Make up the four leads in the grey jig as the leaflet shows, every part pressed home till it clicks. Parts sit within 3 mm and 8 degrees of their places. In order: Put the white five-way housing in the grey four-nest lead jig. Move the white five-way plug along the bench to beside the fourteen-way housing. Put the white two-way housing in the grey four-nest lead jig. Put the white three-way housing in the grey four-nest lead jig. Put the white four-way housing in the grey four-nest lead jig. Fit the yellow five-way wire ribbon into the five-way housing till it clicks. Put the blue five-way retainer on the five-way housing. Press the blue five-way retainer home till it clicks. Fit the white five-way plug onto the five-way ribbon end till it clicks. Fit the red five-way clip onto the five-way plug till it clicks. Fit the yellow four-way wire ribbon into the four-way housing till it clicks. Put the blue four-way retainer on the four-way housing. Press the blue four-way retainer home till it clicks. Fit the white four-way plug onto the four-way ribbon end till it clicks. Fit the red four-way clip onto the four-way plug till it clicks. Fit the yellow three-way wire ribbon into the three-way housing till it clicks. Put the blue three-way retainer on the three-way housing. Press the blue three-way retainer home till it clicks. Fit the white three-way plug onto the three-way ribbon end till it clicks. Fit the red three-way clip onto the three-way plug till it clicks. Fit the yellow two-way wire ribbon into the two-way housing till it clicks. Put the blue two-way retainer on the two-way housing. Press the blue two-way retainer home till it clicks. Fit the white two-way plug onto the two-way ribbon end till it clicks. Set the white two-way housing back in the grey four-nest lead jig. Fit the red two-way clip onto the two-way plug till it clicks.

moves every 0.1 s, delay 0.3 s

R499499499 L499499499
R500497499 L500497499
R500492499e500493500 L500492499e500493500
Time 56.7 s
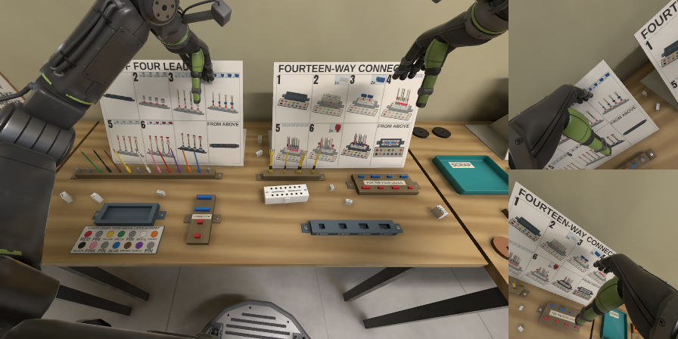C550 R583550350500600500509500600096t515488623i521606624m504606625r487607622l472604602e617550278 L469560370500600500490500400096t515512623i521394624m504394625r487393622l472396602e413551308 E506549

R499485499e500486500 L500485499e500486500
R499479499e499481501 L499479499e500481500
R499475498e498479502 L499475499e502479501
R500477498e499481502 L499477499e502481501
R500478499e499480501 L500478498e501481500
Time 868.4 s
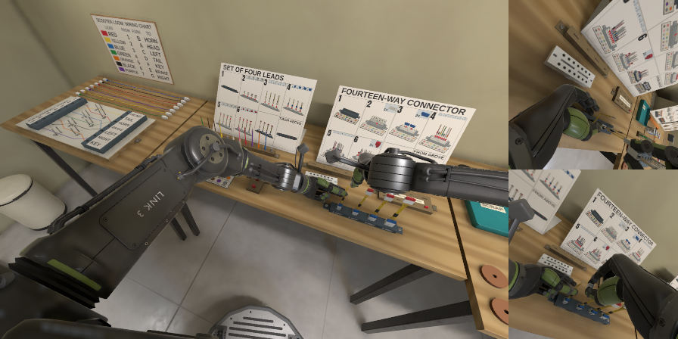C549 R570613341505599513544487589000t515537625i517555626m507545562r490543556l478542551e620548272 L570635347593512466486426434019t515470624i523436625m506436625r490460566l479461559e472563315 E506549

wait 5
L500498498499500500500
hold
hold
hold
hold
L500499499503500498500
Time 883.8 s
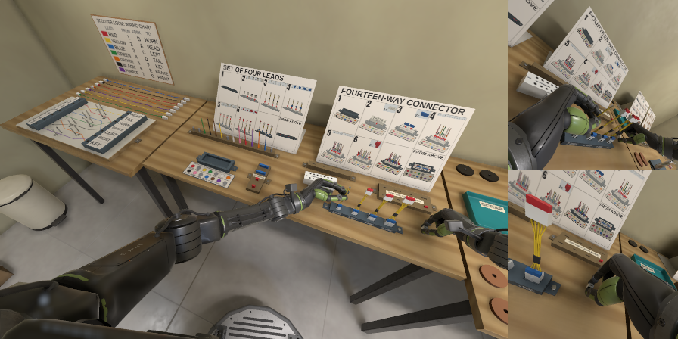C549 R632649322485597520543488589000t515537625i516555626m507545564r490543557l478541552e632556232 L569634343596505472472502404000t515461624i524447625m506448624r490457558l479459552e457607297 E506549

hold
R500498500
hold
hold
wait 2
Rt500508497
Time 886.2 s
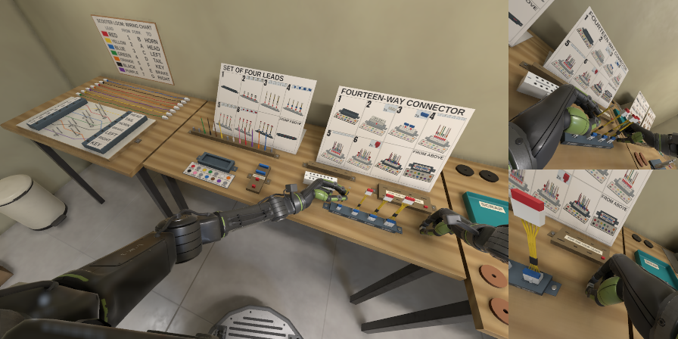C549 R633651323482597514545496589000t515537624i516556626m507544570r490541562l479540556e632555236 L569634343596505472472502404000t515460624i524447625m506447624r490457558l479459552e457607297 E506549

Rt500496501i500503500l500500499
Rt500494500i499505499
Rt500491500i499507499m500500502r500500502l500499501
Rt500490500i499504499l500500502
Rt500491501m500500502r500500502
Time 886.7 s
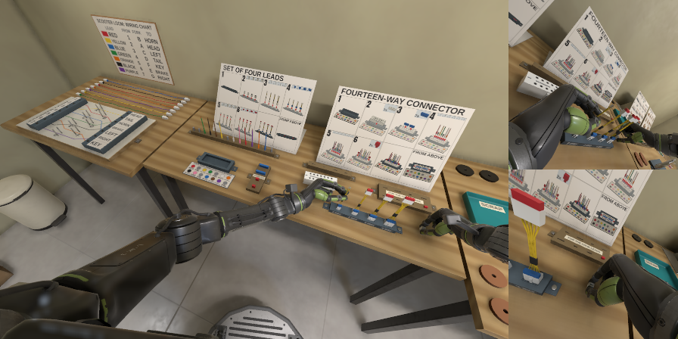C549 R633651323482597514545496589000t515537624i516558626m507544570r490541562l479540556e632555236 L569634343596505472472502404000t515460624i524447625m506447624r490457558l479459552e457607297 E506549

Rt500492501i500499500m500500502r500500502l500500502
Rr500500502
Rm499500502
Rl501500501
Rt500496501m500500501
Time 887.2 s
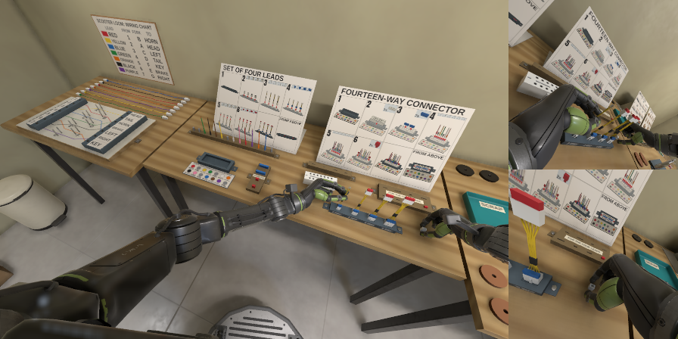C549 R633651323482597514545496589009t515530624i515563625m507544572r490540564l478540558e632556236 L569634343596505472472502404000t515460624i524447625m506447624r490457558l479459552e457607297 E506549

R499499498t500496502
R499494499
R499490499499500500500t499497501
R500490501495499500500t500503500
R500493502490498500500t500505499e499496510
R499494504486497500500t500505499e498500515
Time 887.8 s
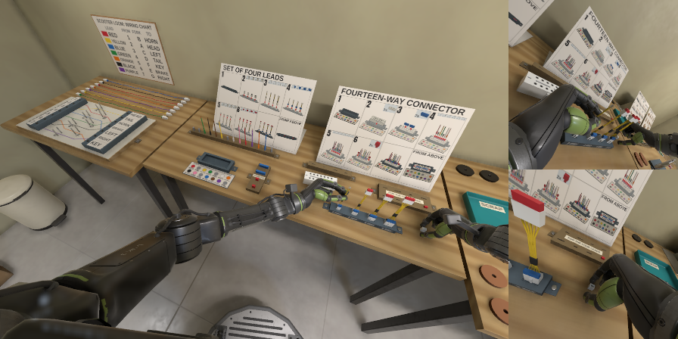C549 R633650322482597513545496589012t515526625i515563625m507544574r490541566l479539560e632555235 L569634343596505472472502404000t515460624i524447625m506447624r490457558l479459552e457607297 E506549

R499497504482497500500e497501521
R499499505482497501500
R499502504482497501500
R500502504483497500500
R500502504484497500500 Lt501494498m500504498
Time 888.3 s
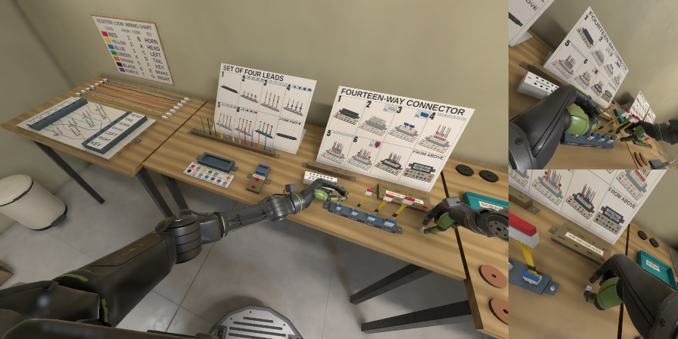C549 R634648323482598493542515589008t515530624i515563625m507544574r490541566l479539560e631554241 L569634343596505472472502404000t515460624i524447625m506447624r490457558l479459552e457607297 E506549

R500501503488498500500
R499500502491499500500
R499500500495499500500
hold
hold
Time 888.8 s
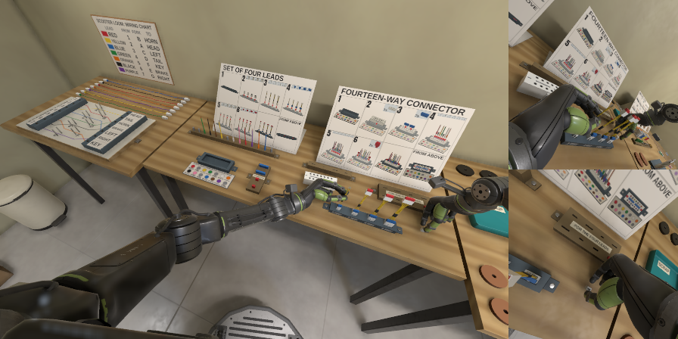C549 R634649325482591463537541583008t515530624i515563625m507544574r490541566l479539560e627555256 L569634343596505472472502404000t515460624i524447625m506448624r490457558l479459552e457607296 E506549

hold
R499498499
Rt499495500i501498500
Ri502496499
Rt499494500i501496499
Rt499494500i501496499
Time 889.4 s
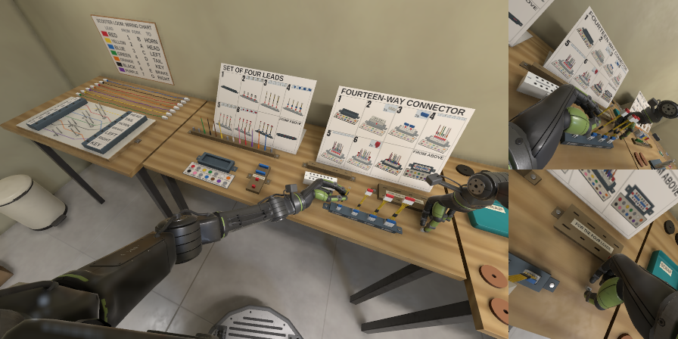C549 R634650325482589459537545581008t515530624i515563625m507544574r490541566l479539560e626555259 L569634343596505472472502404000t516460624i524447625m506448624r490457558l479459552e457607296 E506549

Rt499494500i501496499
Ri502496499
Rt500498500i501496499
Ri501496498
Ri501496498
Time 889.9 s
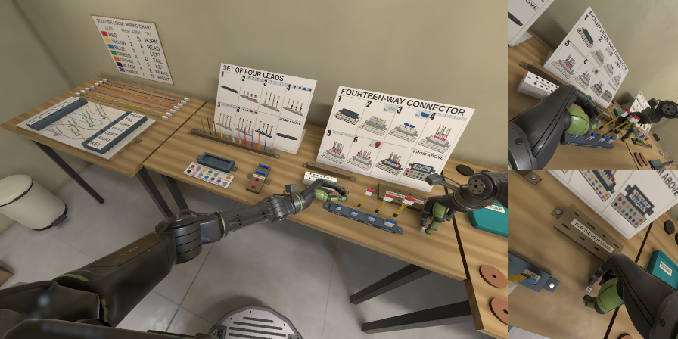C549 R634650325482589459537545581014t513521624i518556624m507544574r490541566l479539560e626555259 L569634343596505472472502404000t516460624i524447625m506448624r490457558l479459552e457607296 E506549

Ri501496498
Ri500496498
Ri500496498
Ri500496498
Ri500496498
Ri500496498
hold
R498499498
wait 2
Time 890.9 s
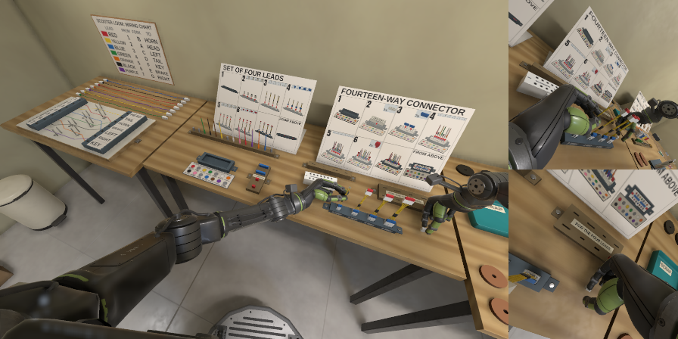C549 R634650325482589459537545581009t514520624i519543618m507544574r490541566l479539560e626555259 L569634343596505472472502404000t516460624i524447625m506448624r490457558l479459552e457607296 E506549

R499498499t500499500
hold
Rt504494501i500499499
hold
Rt504495500i500499499
Rt503497500i500499499
Rt503498500
Rt503499500i500499499
